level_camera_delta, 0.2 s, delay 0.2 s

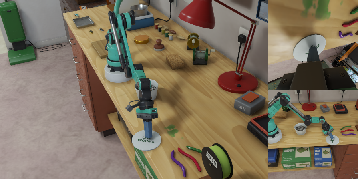R 1 732 820, 3 87 -50, 65 -39 -65, 0. Camera 1632, -4 55 84, 100 7 0

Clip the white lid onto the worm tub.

R508505467500500500500
